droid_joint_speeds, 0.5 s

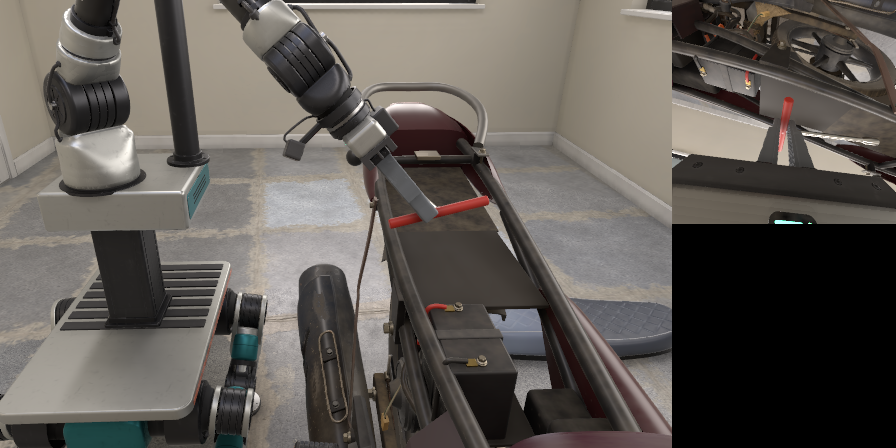R joints -47 27 10 104 -131 -22 96, 300 571 839, 2 64 -76, -99 -9 -10, 14. Torso joints 11. Camera 988 416 1145, -90 3 -43, 4 100 0

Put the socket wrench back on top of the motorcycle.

[-0.61, 0.34, -0.58, -0.46, -0.22, -0.37, 0.71, 1.00, 0.000]
